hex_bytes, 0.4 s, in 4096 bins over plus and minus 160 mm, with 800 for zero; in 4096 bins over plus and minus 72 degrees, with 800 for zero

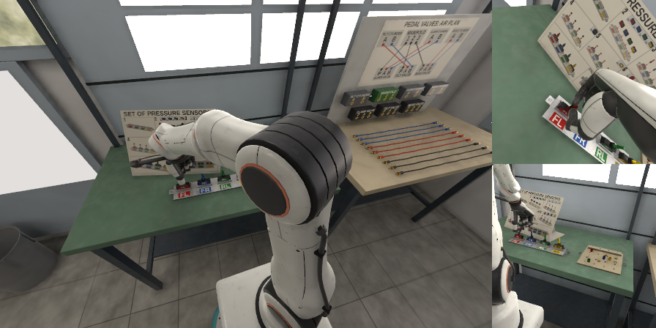R -271 576 487, 7 99 -13, -37 14 92, 0, tips 24 50 155, 26 80 156, 9 62 96, -14 58 85, -31 57 77. Base. Camera 1492, 0 70 72, 100 0 0

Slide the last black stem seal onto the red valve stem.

7FA809877800800800FD77FF7C680E7FE82D80C800800800800800800800800800800800800
